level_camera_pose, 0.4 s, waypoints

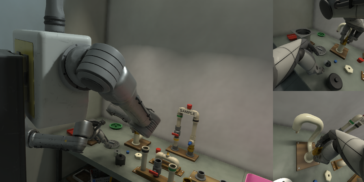R 54 525 1184, 3 100 4, 94 -4 34, 32, tips 15 26 134, 26 74 136, 7 75 135, -11 44 71. L -104 543 1024, 63 74 24, 36 0 -93, 33, tips 13 -17 134, 16 -84 135, 6 -47 80, -11 -44 71. Base. Camera 633, 2 23 97, 100 -9 0
R513631546503600504594496534032t500500500i500500500m500500500r500500500 L474636506563574524536500407033t500500500i500500500m500500500r500500500 B500500500

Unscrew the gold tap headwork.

R514632546500600500579500562023t500501500i500491500m500494500 Lt500501500m500500499r500500499
